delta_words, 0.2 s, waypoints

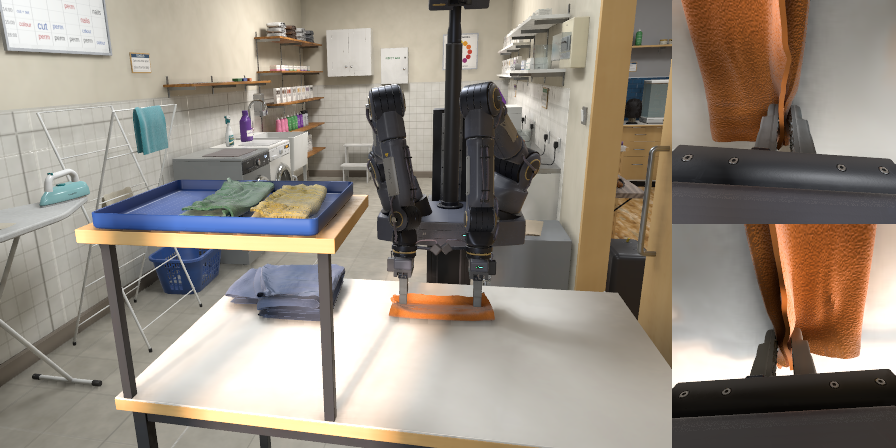R 167 593 1363, -3 99 -12, -21 -13 -97, 14. L 361 594 1331, -3 99 -12, 21 13 97, 11. Base. Camera 1415, -1 27 96, 100 3 0

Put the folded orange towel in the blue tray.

R left 1 up 23 near 1 ccw 1 tipright 1 close 4 L up 24 near 3 tipaway 1 ccw 2 close 3 B500500500
